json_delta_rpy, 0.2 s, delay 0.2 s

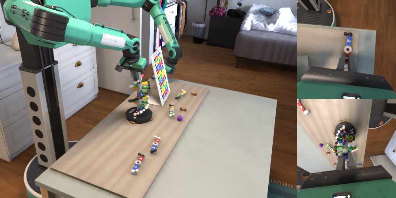R 515 -32 234, 0 38 -93, -100 0 0, 11. L 464 445 29, -37 4 -93, 11 99 0, 11. Base. Camera 1040 -1094 770, -35 81 -48, 91 41 3

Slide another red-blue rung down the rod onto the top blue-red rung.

{"right": {"position": {"x": -0.5, "y": 0.0, "z": -1.9}, "grip": 0.00}, "left": {"position": {"x": 0.0, "y": -1.1, "z": 27.9}, "grip": 0.00}}
